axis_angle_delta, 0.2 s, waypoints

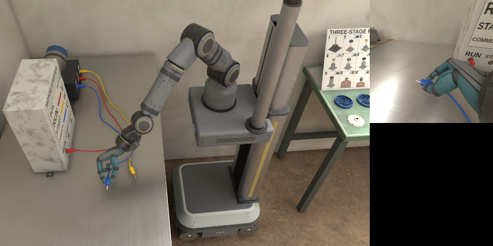R 503 380 56, 9 66 -75, 99 -15 -1, 3, tips 13 26 104, 15 46 105, 5 37 54. Base. Camera 357 981 943, -11 -68 -73, -99 12 4

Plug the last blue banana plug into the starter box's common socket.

position: 1.1 -4.2 1.5; rotation: -0.01 0.00 -1.00 11.7; gripper: 0.0; thumb: 0.3 2.2 -0.9; index: 0.3 -2.2 -1.1; middle: 0.0 0.1 0.0
